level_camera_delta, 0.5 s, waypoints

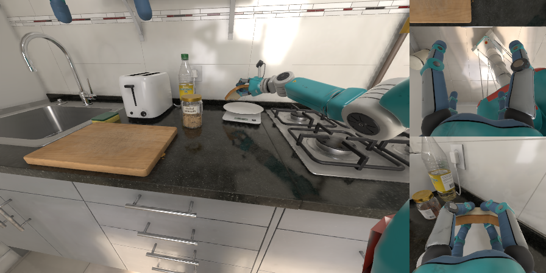R 172 123 721, -60 19 78, 64 70 32, 18, tips 0 -17 123, 16 0 123, 0 15 123, -15 0 122. L -126 -49 159, 0 100 0, 80 0 60, 126, tips 0 73 123, 73 0 123, 0 -73 123, -73 0 123. Camera 255, 0 48 88, 100 0 0

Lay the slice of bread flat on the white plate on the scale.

R503538495488500492499t500500500i500500500m500500500r499500500 L500500500
